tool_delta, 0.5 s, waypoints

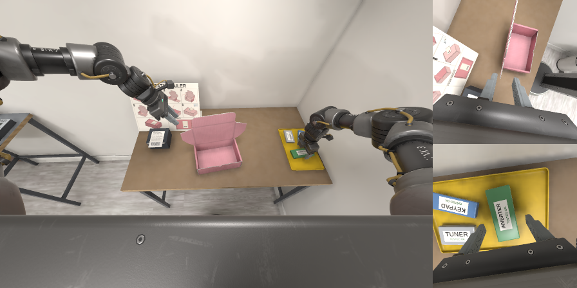R 506 729 423, 21 98 3, 15 0 -99, 85. L -179 472 433, 41 91 8, 19 0 -98, 33. Base. Head 0 57. Camera 781, 0 84 54, 100 0 0

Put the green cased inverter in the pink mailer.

R493500533500500500500 L500501500 B500500500
